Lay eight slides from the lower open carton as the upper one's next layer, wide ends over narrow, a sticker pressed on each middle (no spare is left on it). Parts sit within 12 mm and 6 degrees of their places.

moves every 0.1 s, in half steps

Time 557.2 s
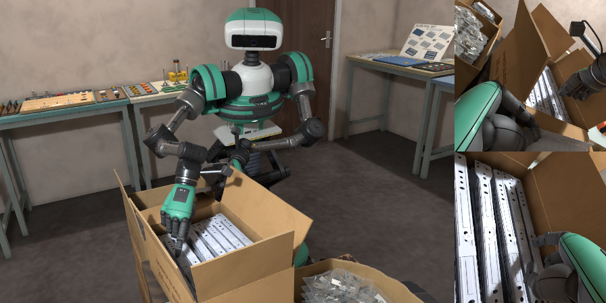C523 R465646451486599503479500402000t521564611i523613620m506543573r490540565l479538558e437616548 L482639503419521445442489581000t515457624i517448626m507455563r490457556l478458551e576635598

Ri500505498
Ri500505498
Ri500505498
Lt502476489
Ri501505497
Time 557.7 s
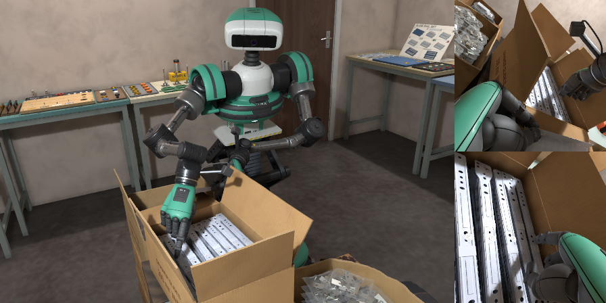C523 R465646451486599503479500402003t521564611i523621617m506543573r490540565l479538558e437616548 L482639503419521445442489581000t515457624i517448626m507455563r490457556l478458551e576635598

hold
Ri500504498
Ri500503498
hold
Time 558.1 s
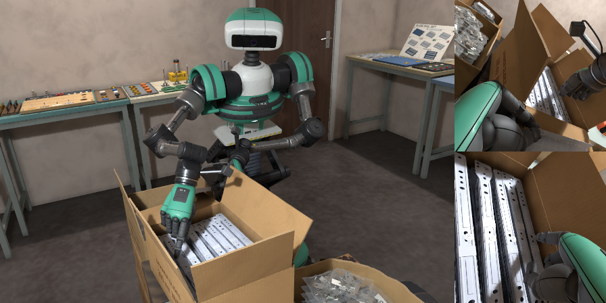C523 R465646451486599503479500402005t521564611i523624615m506543573r490540565l479538558e437616548 L482639503419521445442489581000t515457624i517448626m507455563r490457556l478458551e576635598

Ri500502499
Ri500502499
hold
Ri500502499
hold
